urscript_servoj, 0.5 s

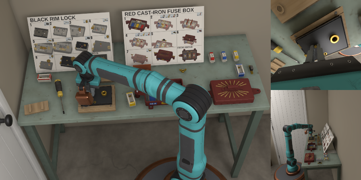R joints -73 -2 107 0 75 -114, 229 546 63, 0 0 -100, 11 -99 0, 10. Camera -770 -70 1521, 58 22 -78, 31 -95 -4
servoj([-1.2709, -0.0306, 1.8605, -0.0001, 1.3104, -1.9846])
rq_move(233)

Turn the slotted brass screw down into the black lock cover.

servoj([-1.2695, -0.0306, 1.8610, 0.0019, 1.3084, -0.7405])
rq_move(254)
